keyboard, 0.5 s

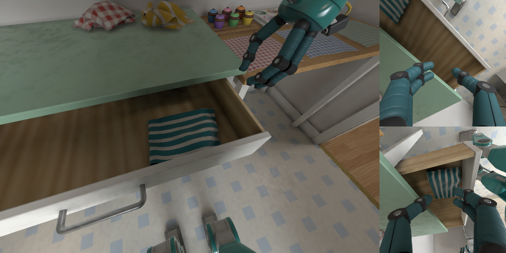R 129 160 239, -42 90 -12, 14 -7 -99, 40, tips 0 -29 145, 12 28 147, -12 28 147. L -399 71 31, 5 99 16, -54 16 -83, 34, tips 0 26 146, 12 -25 146, -12 -25 146. Base. Head -17 57. Camera 1030, 0 84 54, 100 0 0

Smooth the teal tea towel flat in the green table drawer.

R> a29 r1 s8 B -1 -29 0.0
